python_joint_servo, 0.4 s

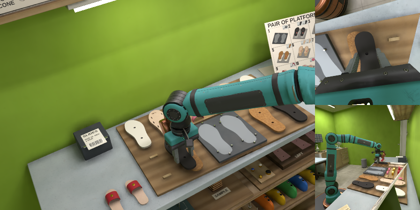R joints -23 5 103 0 71 40, 644 253 873, 0 0 -100, 29 96 0, 50. Camera 15 870 1746, 62 -53 -58, -71 -69 -13
arm.servo_j([-0.409, 0.087, 1.803, 0.003, 1.246, 0.706])
arm.gripper.move(0.050)

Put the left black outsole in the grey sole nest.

arm.servo_j([-0.242, -0.037, 1.937, -0.004, 1.238, 0.541])
arm.gripper.move(0.040)
